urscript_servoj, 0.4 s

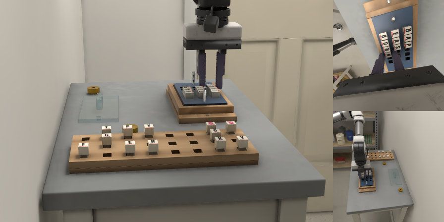R joints -9 106 99 123 82 74 -1, 492 -316 907, 0 -1 -100, 93 -36 0, 24. Torso joints 651. Base. Camera 1052 552 1168, -44 -84 -30, -88 47 0
servoj([-0.1576, 1.8468, 1.7264, 2.1548, 1.4236, 1.2887, -0.0127])
rq_move(199)
set_torso([0.651])
set_base([0.000, 0.000, 0.0000])

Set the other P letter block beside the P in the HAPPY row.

servoj([-0.2099, 1.8764, 1.6518, 2.1429, 1.3547, 1.3357, 0.1076])
